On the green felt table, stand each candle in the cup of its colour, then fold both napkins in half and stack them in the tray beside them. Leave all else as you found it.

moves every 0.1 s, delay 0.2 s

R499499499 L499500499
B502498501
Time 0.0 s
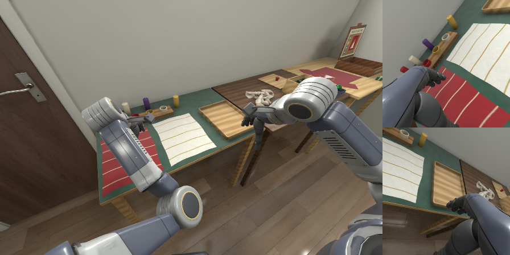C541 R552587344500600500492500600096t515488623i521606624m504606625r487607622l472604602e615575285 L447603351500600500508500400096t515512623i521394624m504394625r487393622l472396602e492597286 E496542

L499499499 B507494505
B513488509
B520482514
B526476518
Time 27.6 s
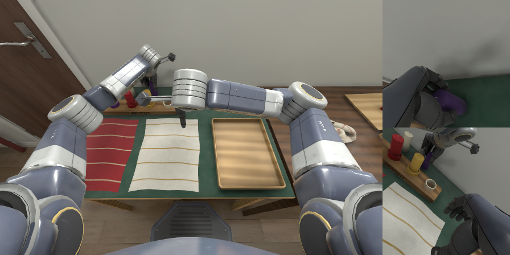C555 R492598335500600500490500599066t515506625i522588626m504587625r488588622l473590609e569568319 L450618405501600500554499416029t515476624i521433625m503432625r488438622l472412610e421573315 E500555

L491450494500503500500t502480495i500513497e491479500
L480454488500503501500t502477494i499515496m501508498e482483495
L469465482500503500500t502476493e471490487
L459476477500503500500e465496482
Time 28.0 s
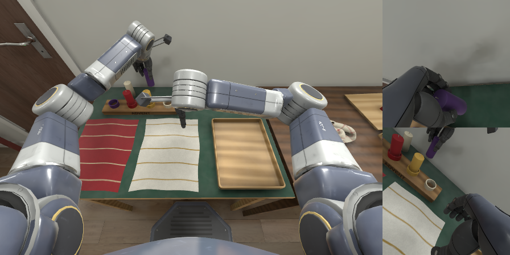C555 R492598335500600500490500599066t515506625i522588626m504587625r488588622l473590609e569568319 L445598402500600500550500414029t515476624i521433626m504432625r488438622l472412610e416565314 E500555

L454486475m500509497e463503476
L454492474500502500500e465505474
L455497475500502500500e468508472
L457501476500502500500e472509472
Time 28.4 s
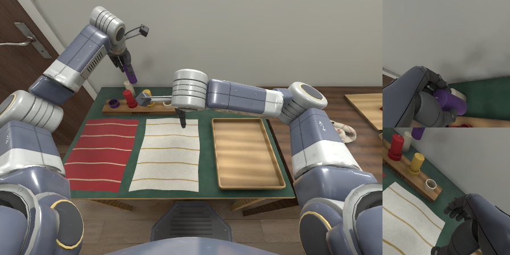C555 R492598335500600500490500599066t515506625i522588626m504587625r488588622l473590609e570568319 L426591392500600501547501412028t515476624i521433626m503432626r488438622l472412610e400565304 E500555

L461506478500502500500e476511472
L465512480500502500500e481513474
L474521484499502500500e487515478
L483527489499502500500
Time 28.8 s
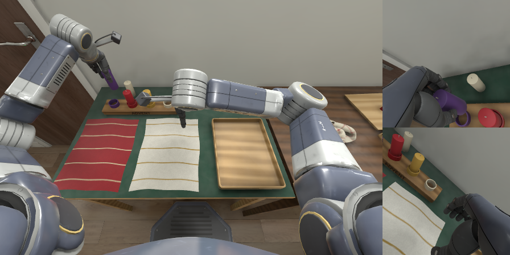C555 R492598336500600500490500599066t515506625i522588626m504587625r488588622l473590609e570568320 L408594382500600501544501410028t515476624i521433626m503432626r488438622l472412610e388570291 E500555

L492525495500502501500
L498520498
L501511499
hold
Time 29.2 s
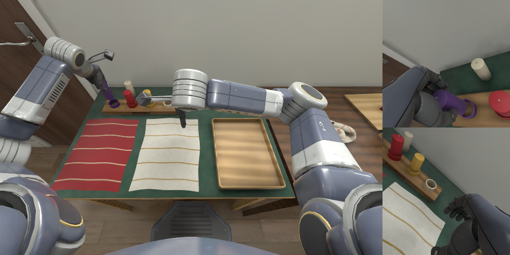C555 R492598336500600500490500599066t515506625i522588626m504587625r488588622l473590609e570568320 L403606379499600500542500409028t515476624i521433626m503432626r488438622l472412610e387577285 E500555

hold
hold
hold
L501504499
L502509500
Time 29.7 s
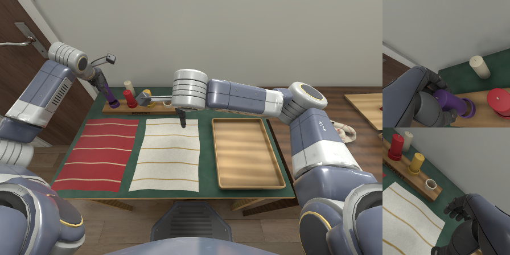C555 R492598336500600500490500599066t515506625i522588626m504587625r488588622l473590609e570568320 L403606380499600500542500409028t515476624i521433626m503432626r488438622l472412610e387578285 E500555

L502511500
L501511499
L501510499
L501509499
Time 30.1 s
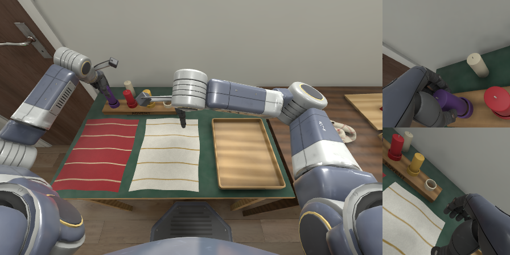C555 R492598336500600500490500599066t515506625i522588626m504587625r488588622l473590609e570568320 L403612380499600500542500409028t515476624i521433626m503432626r488438622l472412610e387581284 E500555

L501509499
L501508499
L501504499
Le499498500
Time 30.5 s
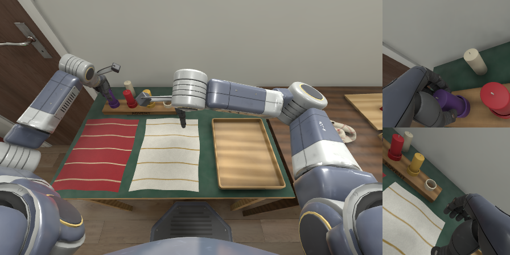C555 R492598336500600500490500599066t515506625i522588626m504587625r488588622l473590609e570568320 L404616380499600500542500409028t515476624i521433626m503432626r488438622l472412610e388583283 E500555

hold
hold
R510499499500501500500 Lt501482496i500512497m501507498
R521498499e519499494 Lt500494499i500504499m500502499l500499500
